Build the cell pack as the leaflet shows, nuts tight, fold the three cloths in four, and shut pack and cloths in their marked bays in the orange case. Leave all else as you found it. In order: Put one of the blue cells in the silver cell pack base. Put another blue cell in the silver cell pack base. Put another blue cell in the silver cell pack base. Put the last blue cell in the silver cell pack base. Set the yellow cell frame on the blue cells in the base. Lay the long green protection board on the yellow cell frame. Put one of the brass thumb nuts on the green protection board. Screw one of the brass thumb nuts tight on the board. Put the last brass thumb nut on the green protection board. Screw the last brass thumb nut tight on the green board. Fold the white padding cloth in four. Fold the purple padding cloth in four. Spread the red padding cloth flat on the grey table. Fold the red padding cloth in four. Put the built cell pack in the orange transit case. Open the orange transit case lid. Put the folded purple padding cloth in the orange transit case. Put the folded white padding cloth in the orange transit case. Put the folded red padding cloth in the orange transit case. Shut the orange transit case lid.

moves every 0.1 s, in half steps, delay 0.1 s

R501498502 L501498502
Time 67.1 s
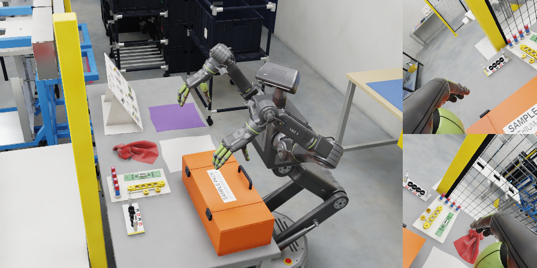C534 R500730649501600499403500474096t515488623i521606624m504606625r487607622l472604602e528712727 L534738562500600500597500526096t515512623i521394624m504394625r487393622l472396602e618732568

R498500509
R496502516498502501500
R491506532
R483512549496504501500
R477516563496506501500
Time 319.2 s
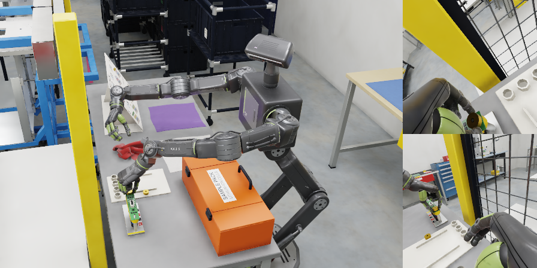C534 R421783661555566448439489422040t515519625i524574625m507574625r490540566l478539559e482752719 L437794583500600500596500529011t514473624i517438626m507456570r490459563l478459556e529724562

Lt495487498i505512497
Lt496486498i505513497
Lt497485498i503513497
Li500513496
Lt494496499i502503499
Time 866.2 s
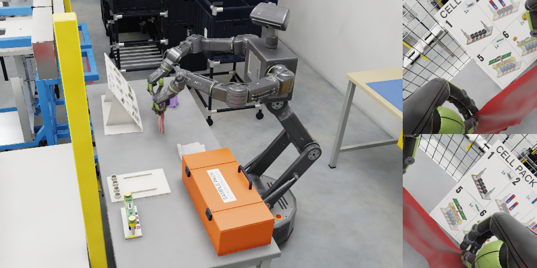C534 R448782758500600500408500462000t517543622i524556625m505554623r490543556l478541551e497745840 L460779711500600500600500509000t517456622i523442625m507443624r490457556l478458551e544729663

hold
hold
hold
hold
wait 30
R504502501 L504500501
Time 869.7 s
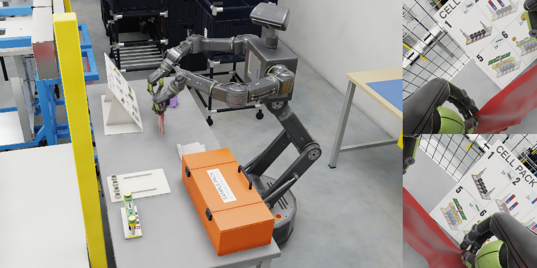C534 R448782758500600500408500462000t517543622i524556625m505554623r490543556l478541551e497745840 L460779711500600500600500508000t517456622i523442625m507443624r490457556l478458551e544729663

R507506502 L509506502501500502500
R514512504501500502500 L514514504
R518518505499500504500 L518518505501500504500
R521522506497500505500 L521522506499500504500
R523524506 L521524506499500504500
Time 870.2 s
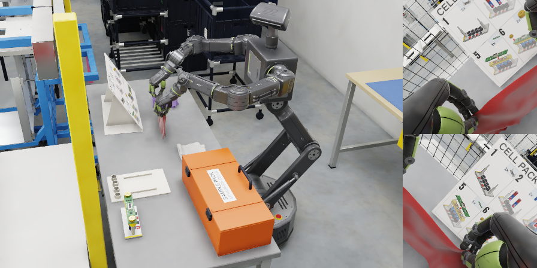C534 R451785759498600500408498462000t517543622i524556625m505554623r490543556l478541551e497746841 L462783711498600500600502508000t517456622i523442625m507443624r490457556l478458551e545730661

R523522506497500505500 L523522506499500504500
R525520507498500507500 L525520507500500506500
R530516508498500507500 L530518508500500506500
R532512509498500507500e507508517 L532512509500500508500
R532510509496500507500e508506520 L534510509498500509500
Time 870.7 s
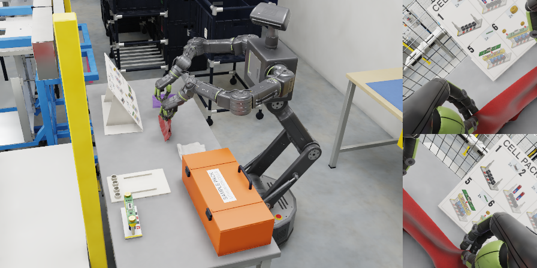C534 R457791760493600497408492462000t517543622i524556625m505554623r490543556l478541551e499751846 L469789713492600500599508508000t517456622i523441625m507443624r490457556l478458551e548734658

R534508509496498507500 L534510509498500509500
R535510510496500507500 L532508509500500508500
R532510509496500507500 L532508509500500508500e510504491
R531510507496500507500e506508506 L534512509498500509500e510508493
R531512507498500507500e508514512 L531514507498500509500
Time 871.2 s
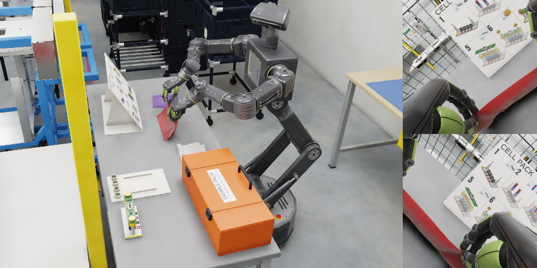C534 R466794762485599494409484462000t517543622i524556625m505554623r490543556l478541551e502754852 L477792715483599499598517508000t517456622i523441625m507443624r490457556l478458551e552737654

R530514508497500509500e510518514 L530516508498500509500
R528518508497500509500 L528518508498500509500
R528522508496500507500 L527520506500500508500
R527522506496500507500 L527520506500500508500
R525520507498500507500 L527522506498500509500
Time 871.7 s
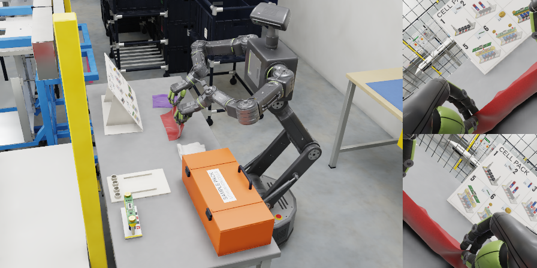C534 R473800764477597490410475463000t517543622i524556625m505554623r490543556l478541551e505758855 L484797717475597499596525508000t517456622i523441625m507443624r490457556l478458551e555742652

R525520507498500507500 L527522506498500507500
R525524507498500507500 L525524507498500507500
R523524508498500507500 L523524506500500506500
R521524506496500507500 L523524506500500506500
R523524506 L523524506498500507500e504520501
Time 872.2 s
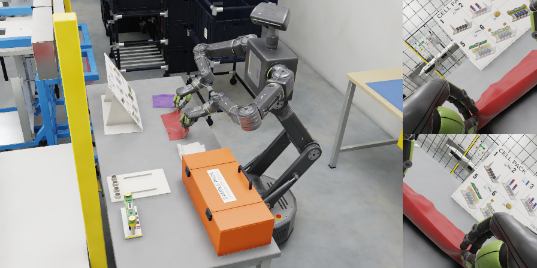C534 R479806766470595488412468464000t517543622i524556625m505554623r490543556l478541551e508764858 L490804719468595498594532508000t517456622i523441625m507443624r490457556l478458551e558749652

R523522506497500505500 L523524506498500507500e502516501
R518520505498500507500 L521520506500500506500
R514516504 L516516504
R509508503499500502500 L509508502501500502500
L504502501
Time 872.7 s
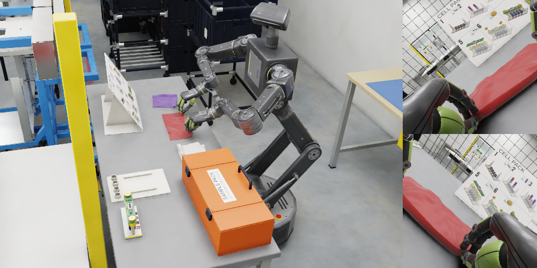C534 R483812767466593486414463464000t517543622i524556625m505554623r490543556l478541551e511769859 L495809720463593497593537507000t517456622i523441625m507443624r490457556l478458551e559754652

R502500501 L502500501
hold
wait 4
L500498500
hold
hold
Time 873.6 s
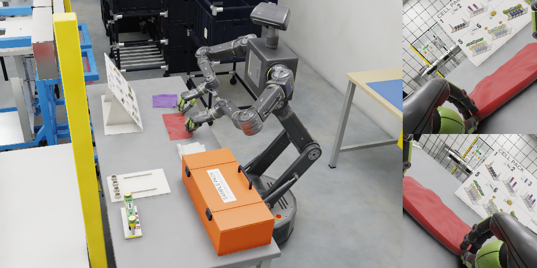C534 R483812767466593486414463464000t517543622i524556625m505554623r490543556l478541551e512770859 L495810720463593498593537507000t517456622i523441625m507443624r490457556l478458551e559755652

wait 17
R504496501t500512495i498492497m500495498r500499501l500500501 L504496501t500488495m499507497r500500501l500500501
R507496502t499501499i498498499m501501500r500498504 L507496502t499499499i500503498m499501499r500501502l500500503
R507496502t499491501i499505500m501507501r500498507l501498505 L507496502t499510502i500498500m500496501r500501505l501502507
R507496502t499488502i500507501m501509502r500499504l501498507 L507496502t499514502i501495500m500493501r500502508
R507496502t499483502i500512501m500513502 L507496502t499518502i501490501m500489501
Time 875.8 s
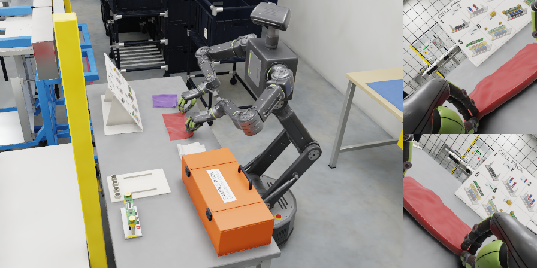C534 R484812767466593486414463464003t516539623i523558625m506557624r490541561l478540554e512770860 L496809720463593498593537507004t516461623i523441625m506442624r490458560l478460556e560755652

R507496502t499490502i500507501m500507501r500500502l500500504 L507496502t499509501i500494500m500494500r500501504l500501502
R507498502t500490501i500508500m500508500 L507496502t500508500i500492500m500492500
R507498502t500496500i500503500m500504500 L507496502m500495500r500500501l500500501
R507496502t500493500i500507500m500507500r500500502 L507496502t500507500i500493500m500493500
R507496502 L507496502r500500501
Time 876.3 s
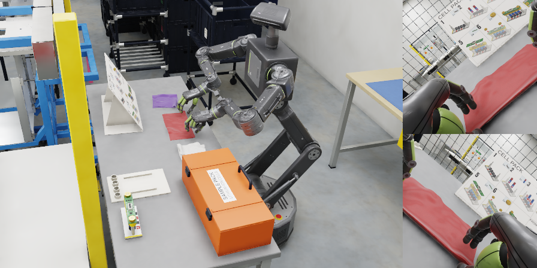C534 R486811768466593486414463464031t515524625i523570626m506570626r490541564l478539559e512770860 L497809720463593498593537507032t515476624i524430625m506429625r490459566l478461559e560755652

hold
Rr500499501
hold
hold
R509492502501500498500m500501500e493490498 L504496501
R513484502503498495500t500498500i500502500m500502500 L507492502t500501500i500499500m500499500
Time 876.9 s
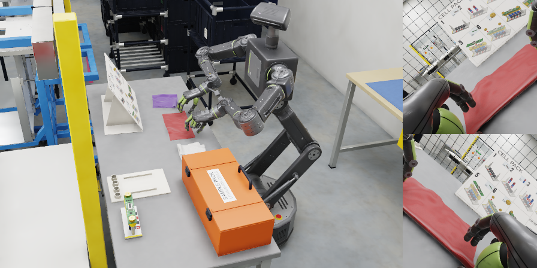C534 R486811768466593486414463464040t515519625i523574626m506574626r490540566l478539560e512770860 L498809720463593498593537507039t515480624i524426625m506426625r490460566l478461559e560755652

R515474502504494493500 L509488502499500496500
R515468500505490490500t500497500i500503500m500503500 L511482501500502494500i500499500m500499500
R510466497505484490500 L510476497500502494500t500501500
R502468493506476492500t500497500i500502500m500503500 L510472493500504492500t500502500i500499500m500499500
R495470489508472491500 L509466489499506490500
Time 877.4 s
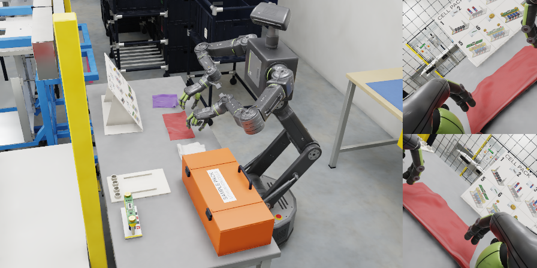C534 R490804768475596487416472454046t515516625i523577626m506578626r490540566l478539560e510764861 L500805720467594498594533506041t515481624i524425625m506425625r490460566l478461559e561752651

R490472488506472492500t500498500i500502500m500502500 L508460485499508490500t500501500
R488472487506472494500 L502458480501510489500e525450480
R488474489506472494500t500498500i500503500m500502500 L499456475501512489500i500499500
R490474486506470492500 L498456471499514490500
R488472487506470492500t500497500i500503500m500502500 L495454470499514490500
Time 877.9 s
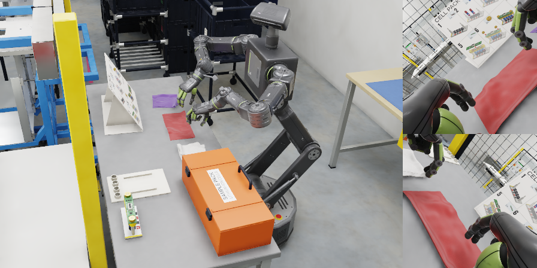C534 R487797764485598489430482431052t515514625i524580626m507581626r490540566l478539560e508754864 L501794715477597500597523497043t515483624i524424625m506424625r490460566l478461559e567741645

R488472487504472493500 L493454471501512489500
R490476486505472494500t500498500m500502500e489464493 L493456471501514489500
R492480486507470496500 L495460468499514490500
R491484484505470496500t501498500i500501500m500502500 L494464466498514492500
R492490480503470497500 L491468465498514494500
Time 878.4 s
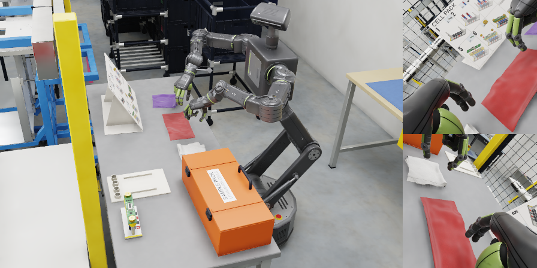C534 R484791760494599492451490413057t514511625i524583626m507583626r490540566l478539560e505744862 L500783706487599501598513484044t515483624i524423625m506424625r490460566l478461559e577732641

R492496480504470499500i500502500 L490470461500516494500
R493498477504470499500 L490474459499516496500
R493498477504470499500t500499500m500501500 L488476460499516496500
R493498477504470501500 L487478458499518496500
R494498479504470501500t500499500i500501500m500501500 L488480460498518499500e508490500
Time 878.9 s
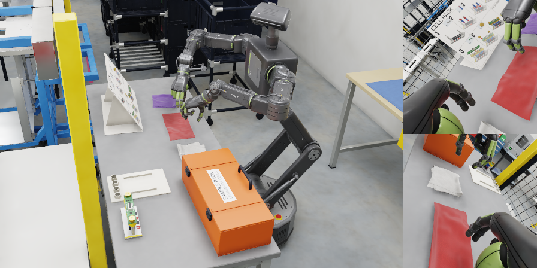C534 R481790753498600494478494403060t515509625i524584626m507584626r490540566l478539560e502742855 L496776695493600502595508469044t515483624i524423625m506424625r490460566l478461559e583729640

R494498479504470501500 L489482457498516499500
R494500479504470501500t500499500m500501500 L490482459499516496500
R493500477504470499500 L491484465499516496500
R492498480504470499500t500498500i500501500m500501500 L491486471498512499500
R494496481502472499500 L492488475498510499500
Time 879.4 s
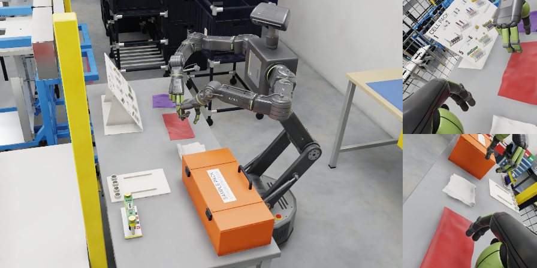C534 R479791747500600498507498400062t515508625i524585626m507585626r490540566l478539560e498743845 L493772684496600502589505454044t515483624i524423625m506424625r490460566l478461559e585728640

R495496485502478501500 L497490482499508498500
R497498490502484501500 L499492490500506500500
R498498494502490499500 L498494494
hold
hold
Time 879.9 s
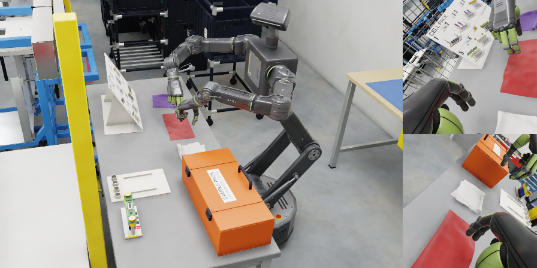C534 R478790743501600500524500403064t515507625i524586626m507586626r490540566l478539560e496744837 L492770680496600502586504449044t515483624i524423625m506424625r490460566l478461559e584728640

hold
hold
hold
R501498504 L503498503
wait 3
R502502501
R501508498
R502518491e499502490
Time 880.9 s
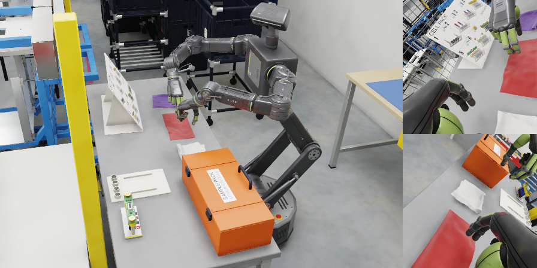C534 R478791743500600500523500403064t515507625i524586626m507586626r490540566l478539560e496745836 L492770680496600502586504450044t515483624i524423625m506424625r490460566l478461559e584728640

R500528487498500501500
R500538487
R502546487 L501498504
R501548489
R500550494
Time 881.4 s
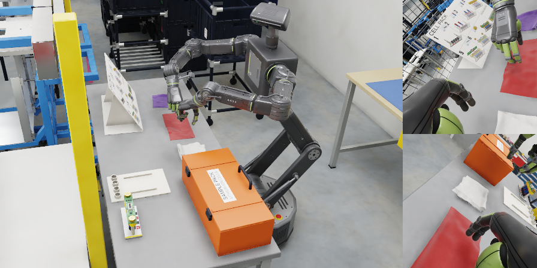C534 R478800740501600500523500403064t515507625i524586626m507586626r490540566l478539560e496749833 L492770680496600502586504450044t515483624i524423625m506424625r490460566l478461559e584728640

R502544499
R502534501
R501524504
R501514504
hold
